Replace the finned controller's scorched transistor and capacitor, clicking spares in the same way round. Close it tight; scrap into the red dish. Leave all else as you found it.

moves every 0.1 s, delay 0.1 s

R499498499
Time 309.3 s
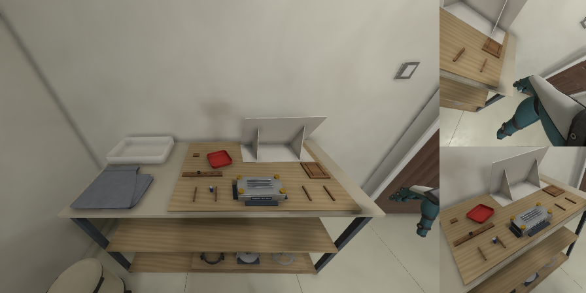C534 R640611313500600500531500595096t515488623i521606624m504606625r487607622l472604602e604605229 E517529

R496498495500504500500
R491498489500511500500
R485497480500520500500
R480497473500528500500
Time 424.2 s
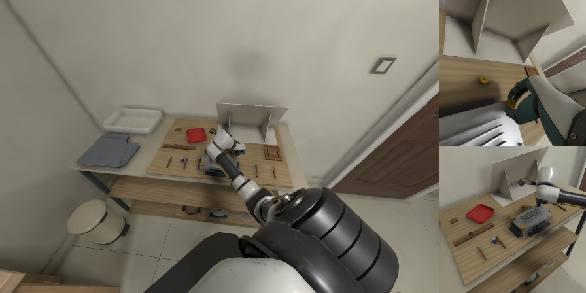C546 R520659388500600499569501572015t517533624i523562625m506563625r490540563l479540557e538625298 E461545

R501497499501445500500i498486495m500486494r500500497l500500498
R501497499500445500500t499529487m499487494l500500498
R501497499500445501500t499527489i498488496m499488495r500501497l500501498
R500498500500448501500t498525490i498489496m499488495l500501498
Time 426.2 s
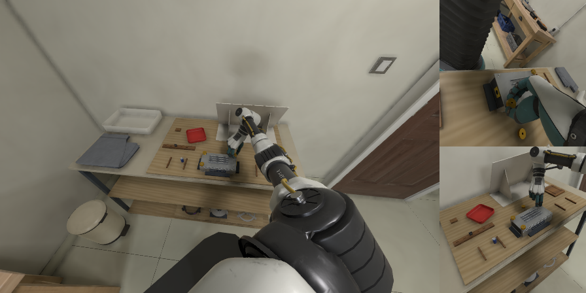C546 R521659388500600500419500441015t515533624i524562625m506564625r490543556l478542551e543599327 E461545

Rt500522492i498491497m500487495
R498494498t500516495i498494498m500490496r500500499
R499491498t500515495i498495498m500491496
R499491498t500517494i499494498
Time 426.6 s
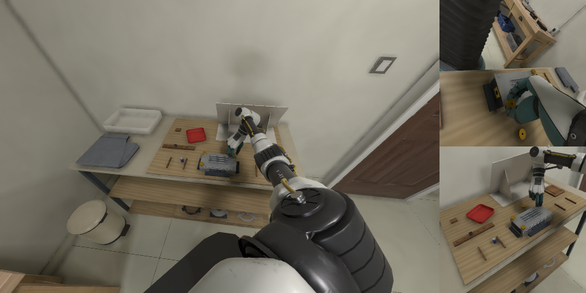C546 R520658388500600500419500441016t515532624i524562625m507564625r490543556l478542551e542599327 E461545

hold
Rt500519493i499493498m499490496
Rt501522492i498491497m499488495
hold
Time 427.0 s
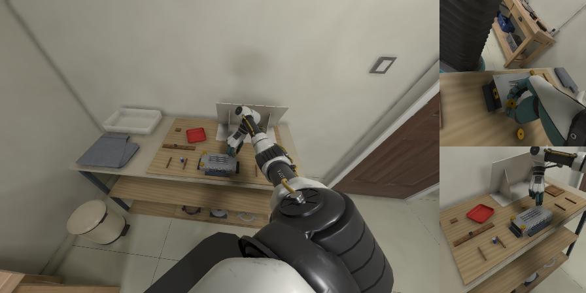C546 R520657388500600500419500441016t514533624i524562625m507564625r490543555l478542551e543599327 E461545

R499494498t502524491i498490497m499487495
R499486499t502525490m499486494
R501482504500509500500
R505487512500524500500
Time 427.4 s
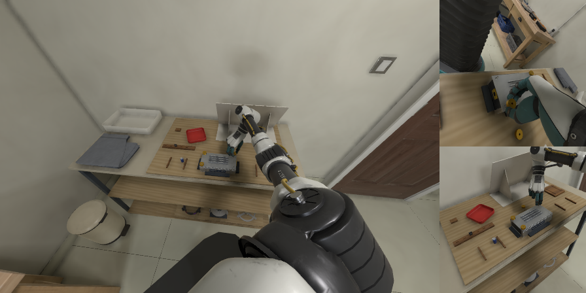C546 R520655388500600500419500441015t514533624i524562625m506564625r490543555l478542551e544598327 E461545

R507495520500539500500
R508498526500550500500t502523491
R508499530501556500500
R508498530501557500500
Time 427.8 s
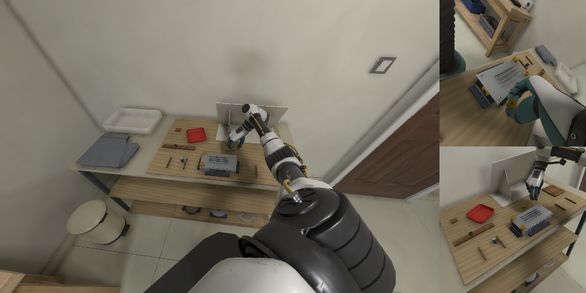C546 R522652396500600499401500484015t515533624i524562625m506564625r490543555l478542551e553598324 E461545

R507505528501553500500
R506520523501544500500
R503534516501531500500
R501540508501516500500t502522492m500487495
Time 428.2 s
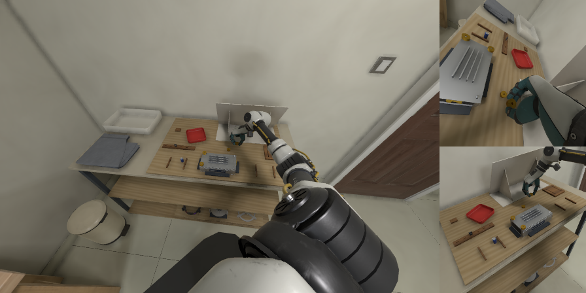C546 R525656407500600499415501552015t515533624i524562625m506564625r490543555l478542551e560602319 E461545

R500537502
R500528499
R500516498
Rt503521492i499491497
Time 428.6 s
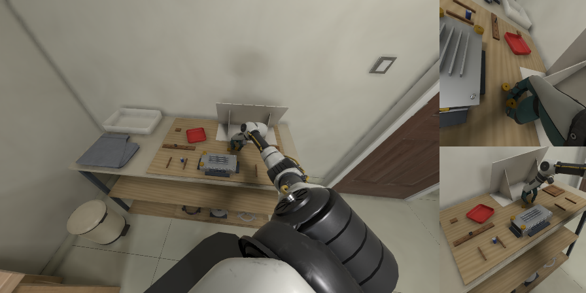C546 R526671409500600499423501564015t515533624i524562625m507565625r490543555l478542551e552606318 E461545

hold
Rt503520493
Rt502520493m499488495
Rt501516495i498493498m499490496r500500501
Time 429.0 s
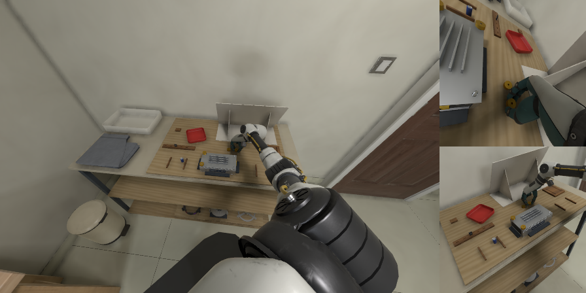C546 R526672410500600499423500564015t516533624i524562625m507564625r490543555l478542551e552606318 E461545

Rt500506498i499497499m500496498r499500500
Rt500499500i500501500m500501500r500500499
R500498498t500497500i501503500m500503500r500500499
Rt500496500i500505500m500505500
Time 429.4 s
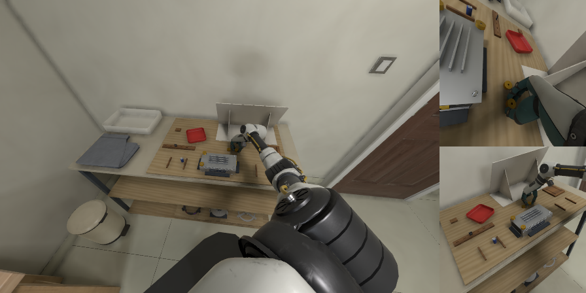C546 R526672409500600499423500564018t515531624i524563625m507565625r490543555l478542551e552606318 E461545

Rt500489500i500511500m500510500r500500503l500499501
Rt500489500i499508500m500507500r500499504l501498505
Rt500493500m500503500r500498507l500498504
Rt500498500r500499503l501499506
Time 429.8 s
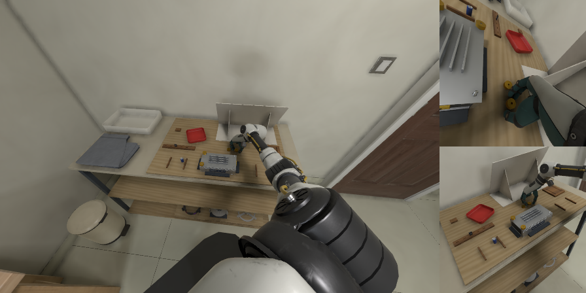C546 R526672409500600499423500564036t515522624i524572625m507574625r490542558l478541552e552606318 E461545

Rm499499500r500500502
R499497498t500501500r500500502l501499504
R499487499l500500502
R500475499r500500502l500500501
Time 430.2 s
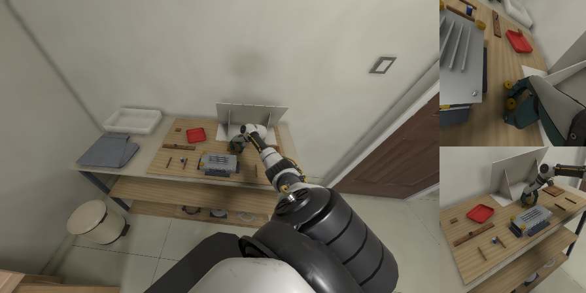C546 R526672409500600499423500564038t515520624i524573625m506573625r490541562l479539558e552606318 E461545

R499459498r500500502
R498451496500502500500
R490458491500512500500
R482474485500522500500r500499501
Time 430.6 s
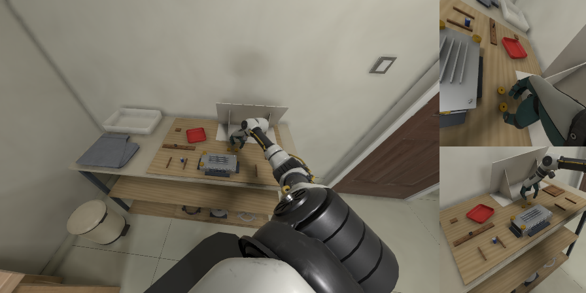C546 R525656409500600500425500566038t515520624i524573625m506573625r490541565l479539559e562604316 E461545

R474485481500528500500
R469490478500533500500
R466495476500538500500
R464498474500542500500
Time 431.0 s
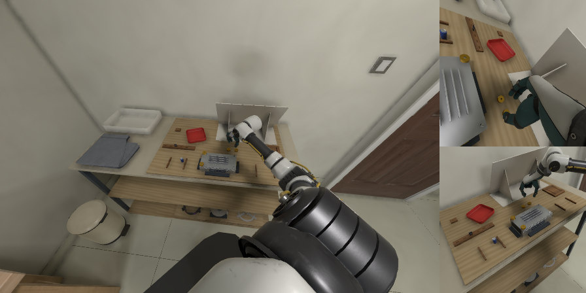C546 R517651403501600500451500587038t515520624i524573625m506573625r490540566l479539559e562610309 E461545

R462498473500545500500
R461498472500546500500
R458499470500549500500
R455500467499552499500
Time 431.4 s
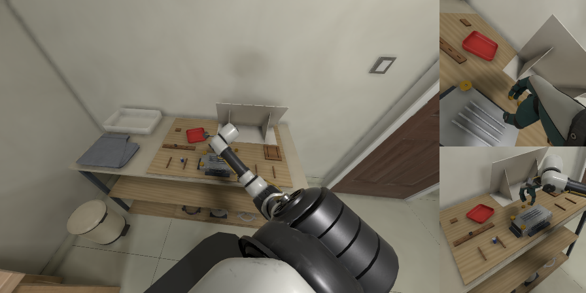C546 R503650393500600500509500600038t515520624i524573625m506573625r490540566l479539559e538624300 E461545

R452500466499554499500
R453499466499553499500
R458499470500548499500
R465499474499540499500
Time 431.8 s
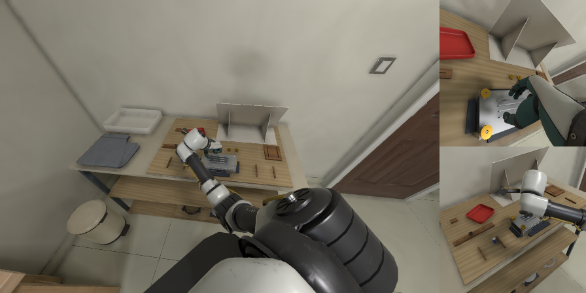C546 R484651379499600500578500562038t515520624i524573625m506573625r490540566l479539559e499621295 E461545

R475503481499528499500
R484506488499518500500
R493506493
hold
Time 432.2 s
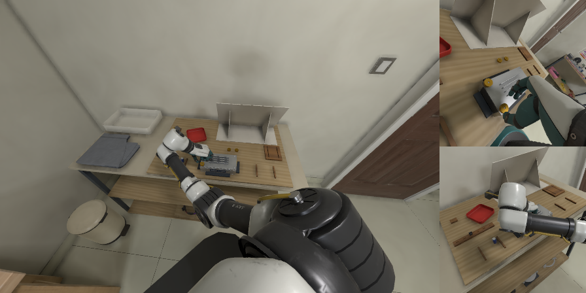C546 R475652373501600500595499532038t515520624i524573625m506573625r490540566l479539559e491616296 E461545

R499500498500500500500
hold
hold
R500498499
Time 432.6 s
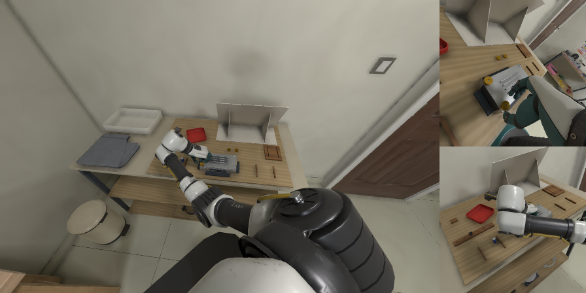C546 R474653372500600500595500530038t515520624i524573625m506573625r490540566l479539559e490616296 E461545

hold
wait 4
R500505499t500503500m500499500
R500512499t501514497i500494499m500494498r500500499l500500499
R500515499t500505499i500498500m500498499r500501500l501500500
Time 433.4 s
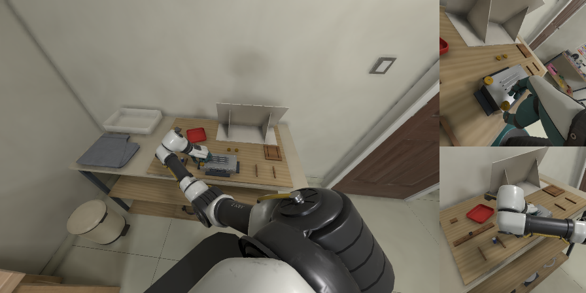C546 R474654373500600500595500530037t515521624i524573625m506573625r490540566l479539559e491616296 E461545

R500513499t501516496i499492499m500492498r500501498l500500499
R500507498t499500501i500500501m500500501r500500501l500500501
R500502498t500510498i500495499m500496499r500500498l500500498
Rt499491502i501503501m500503502r500500501l500500501
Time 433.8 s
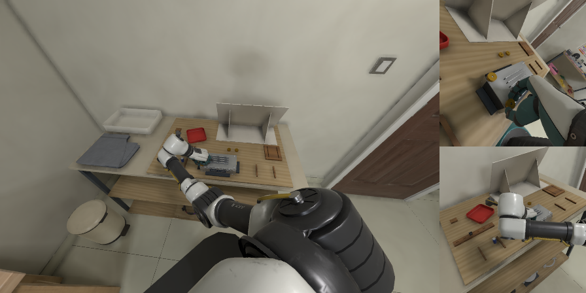C546 R474659373500600500595500530020t516531623i523567625m506566624r490541565l479539559e491616296 E461545

Rt499490502r500500501
Rt499489502
Rt500497500
Rt500508499i500496500m500495500
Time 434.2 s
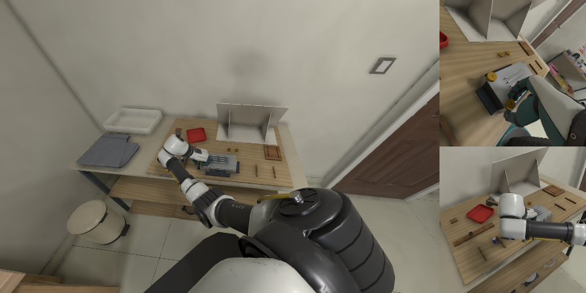C546 R474659373500600500595500530031t515522625i524569625m506569625r490540566l478539560e491616296 E461545

R500499499500501501500
R500499499500500501500t500506500i500495500m500495500
Rt500504500i500495500m500496500
R500499498500498500500t501505499i499497499m500497499
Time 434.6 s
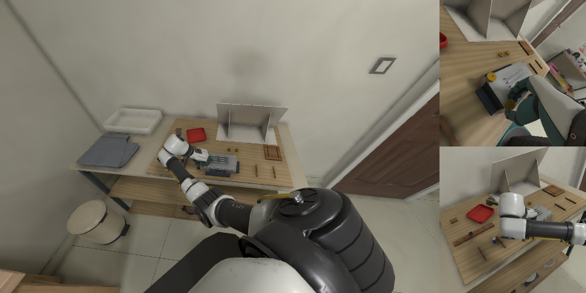C546 R474659373500600500596500530021t515529624i524565625m506564625r490540566l478539560e491616296 E461545

R499499498500496500500t502518494i499492497m500492496r500500498l501500498
R499499498500495500500t503530488i498487495m500486493r500500497
R500498499500493500500t503532486i498485495m499485493l501500497
R500498499500490500500i497484494m499484493r500500497
